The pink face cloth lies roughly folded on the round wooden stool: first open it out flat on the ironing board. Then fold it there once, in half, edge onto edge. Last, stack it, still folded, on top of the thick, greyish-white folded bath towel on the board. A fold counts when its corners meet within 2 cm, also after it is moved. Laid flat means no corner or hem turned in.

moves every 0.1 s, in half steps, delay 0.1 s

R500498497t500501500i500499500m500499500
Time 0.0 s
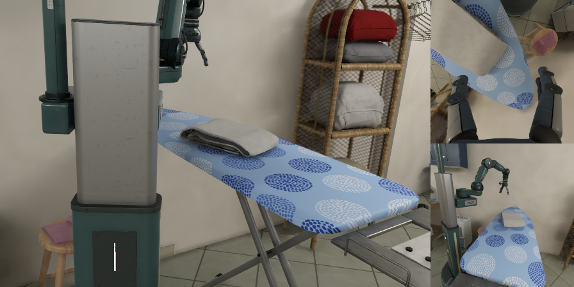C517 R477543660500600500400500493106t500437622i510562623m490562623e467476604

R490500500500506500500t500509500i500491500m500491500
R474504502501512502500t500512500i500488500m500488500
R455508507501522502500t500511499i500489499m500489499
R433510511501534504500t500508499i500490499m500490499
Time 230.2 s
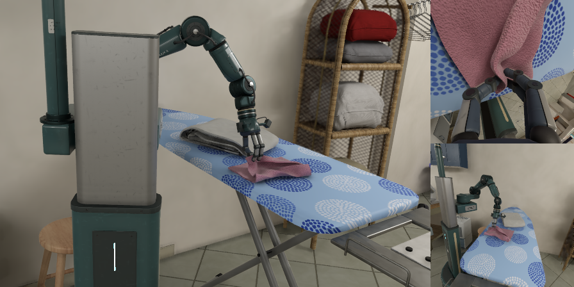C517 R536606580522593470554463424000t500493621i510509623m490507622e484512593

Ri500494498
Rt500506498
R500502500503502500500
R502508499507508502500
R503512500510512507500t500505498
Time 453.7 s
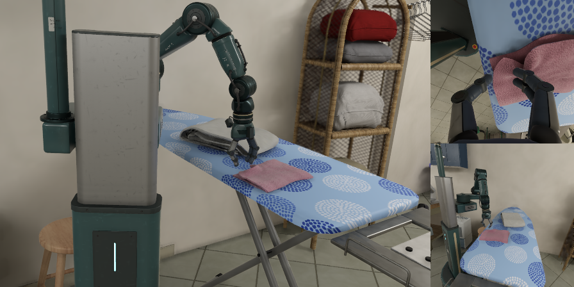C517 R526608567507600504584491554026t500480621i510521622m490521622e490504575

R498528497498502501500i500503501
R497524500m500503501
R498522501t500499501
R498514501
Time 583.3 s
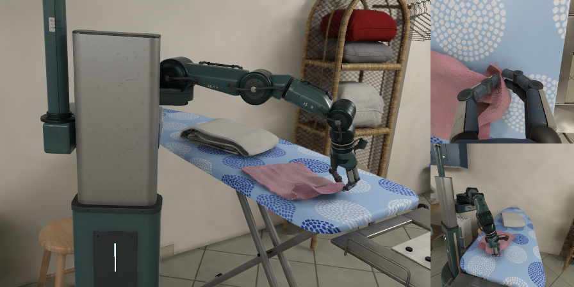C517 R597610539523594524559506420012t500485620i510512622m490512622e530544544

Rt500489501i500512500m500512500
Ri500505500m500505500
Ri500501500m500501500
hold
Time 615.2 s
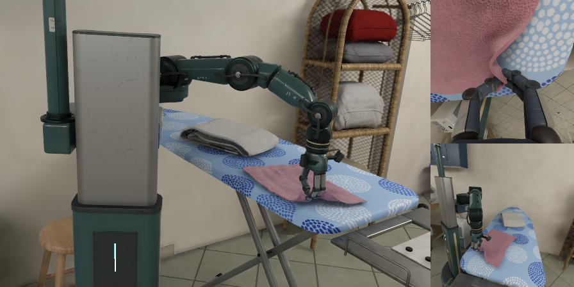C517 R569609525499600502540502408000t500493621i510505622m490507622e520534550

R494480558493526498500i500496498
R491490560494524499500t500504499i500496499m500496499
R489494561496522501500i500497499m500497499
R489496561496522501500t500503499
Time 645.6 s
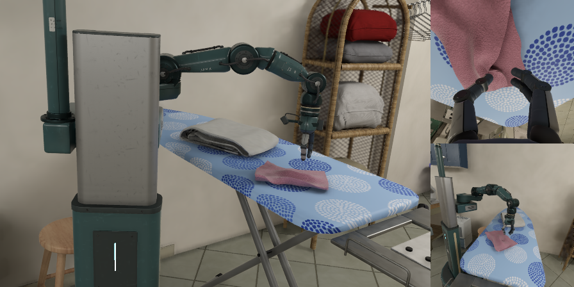C517 R576601579499600492541507591032t500476623i510522623m490522623e520529582

R500496490507562490500
R500494493508564491500e492502493
R501494492510564493500
R498496491510566493500
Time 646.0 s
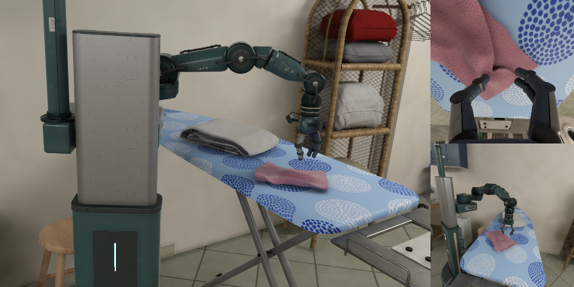C517 R576600577504600498582498557039t500473623i510526623m490527623e518529580

R498496491510566493500
R500498493505566491500
R501502494499564488500
R499506496494564489500
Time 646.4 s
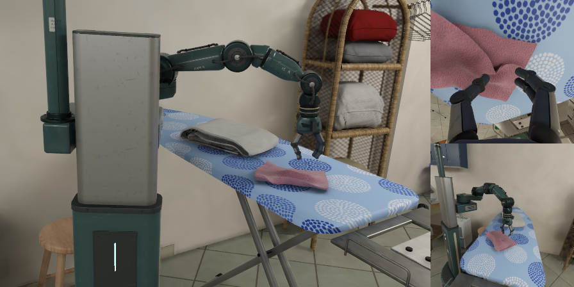C517 R577600575510600499598490516039t500473623i510527623m490527623e516528579

R499506496491566489500
R499506496490566487500e486516521
R499506496492564486500
R499508498492564483500
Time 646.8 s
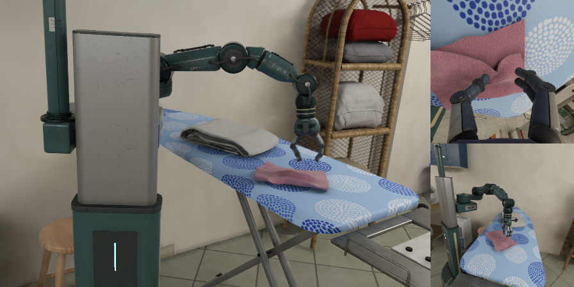C517 R577602574516598485591480463039t500473623i510527623m490527623e513530584

R500506497493564480500
R499506496494558479500
R499508496495552481500
R499514498496540485500
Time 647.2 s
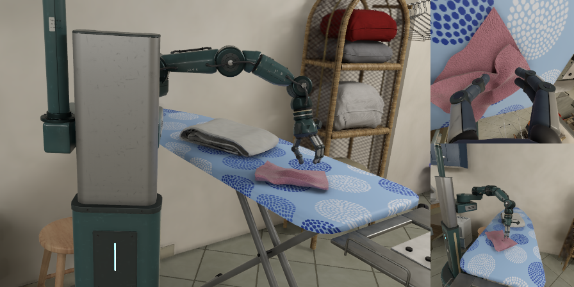C517 R578604573520594474566467433039t500473623i510527623m490527623e511532587

R499522498497528490500
R499526498499514496500
R499524498
R497514500
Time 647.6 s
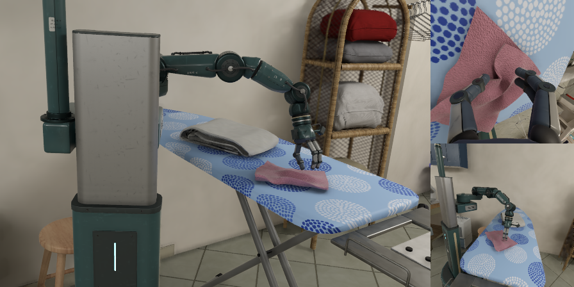C517 R578609573521593469552463423039t500473623i510527623m490527623e512538589

hold
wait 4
R499500498
R499498496
hold
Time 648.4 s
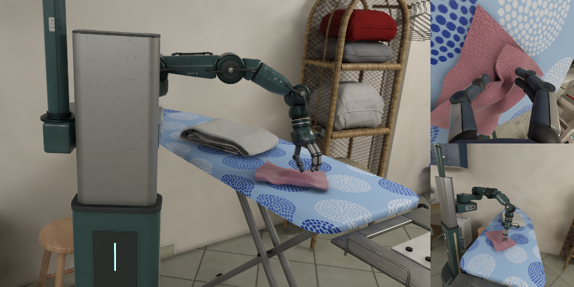C517 R578610573521593469552463423039t500473623i510527623m490527623e512538589

hold
hold
R499506496
R501512492
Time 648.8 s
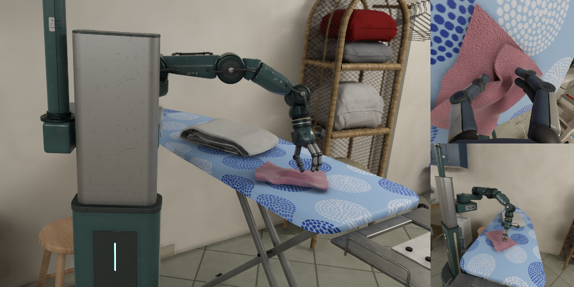C517 R578610573521593469552463423039t500473623i510527623m490527623e512538588

R501512489
R501506489
R500502490
R500500490
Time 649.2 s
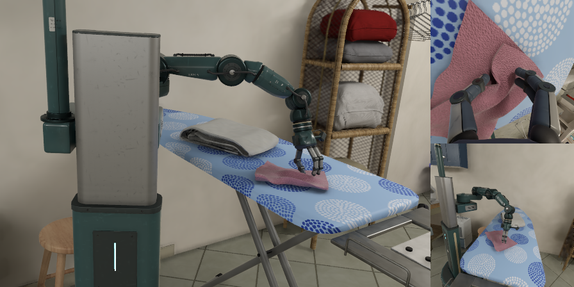C517 R579612571521593469552463423039t500473623i510527623m490527623e513539587

R501500489
R501500489
R501500489t500500499
R500500490
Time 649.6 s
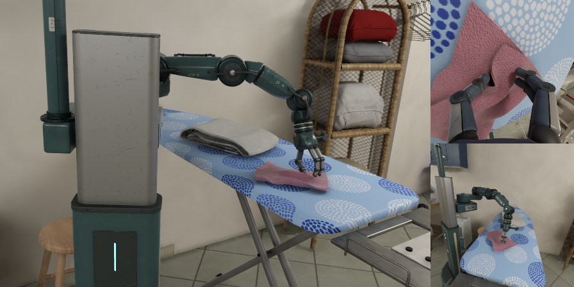C517 R579612569520593469552463423039t500473622i510527623m490527623e513539586

R500500493
hold
hold
hold
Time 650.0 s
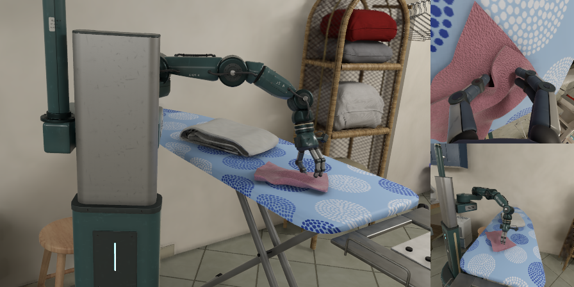C517 R579612567521593469552463423039t500473622i510527623m490527623e514540585

Rt500500501i500499500m500499500
R497500502500502500500t500508501i500491500m500490500
R495502504t500509501m500491500
R496502501504504502500t500509498i500493498m500493498
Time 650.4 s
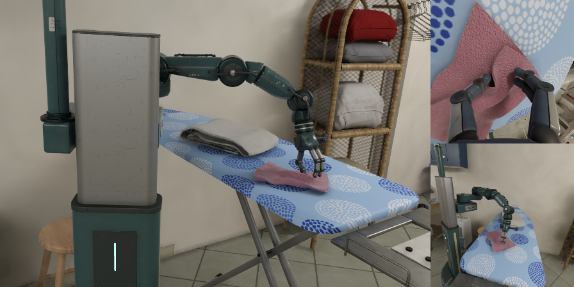C517 R579612568520593469551463422031t500476622i510522623m490522624e514540585

R496502501505506504500t500521491i500483494m500483494
R496502501505506504500t500530483i500476489m500475489
R496502501508506504500t500526485i500478491m500477490
R496500501509508505500t500515492i500485494m500485494
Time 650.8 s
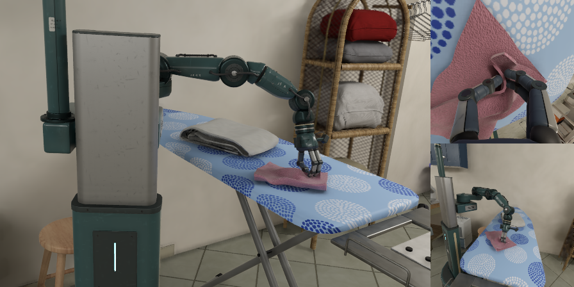C517 R579613568516595473548468418001t500494617i510510619m490508619e515540584

R496500501509510505500t500511495i500488496m500489496
Rt500508497i500491497m500492498
Rt500505499i500494499m500495499
Rt500502501i500496500m500497500
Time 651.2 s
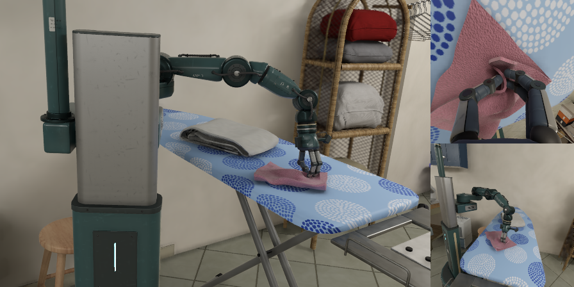C517 R578613569513596476545473415001t500493618i510509620m490508620e516539583

Rt500499501i500498500m500499500
Rt500499501i500498500m500499500
Rt500498501i500499500m500500501
Rt500500501i500498500m500499500
R497504500t500510496i500491497m500491497
R497508500t500520489i500483492m500483492
